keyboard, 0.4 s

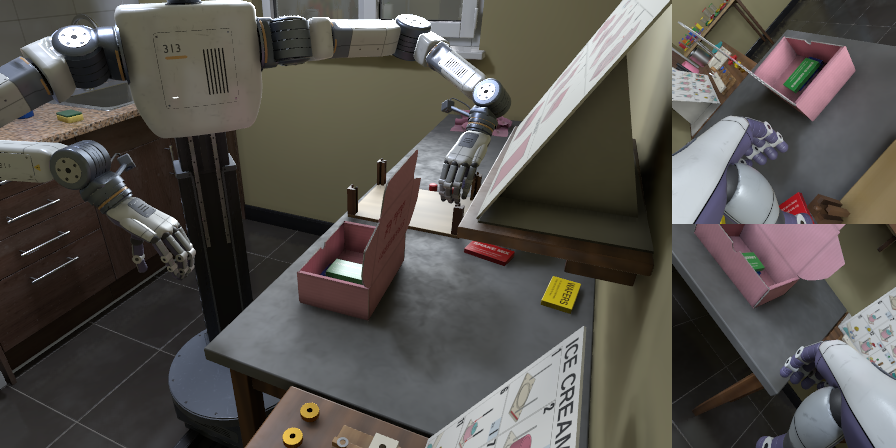R -325 472 735, -1 100 -7, 99 0 -12, 68, tips 15 5 125, 21 88 125, 4 88 125, -13 89 122, -28 90 109. L 269 466 1027, 1 100 -2, 67 1 75, 70, tips 15 -4 124, 21 -89 125, 4 -89 125, -13 -90 122, -27 -88 109. Base. Camera 602, -1 47 88, 100 2 0

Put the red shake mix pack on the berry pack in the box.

L> d47 f53 s51
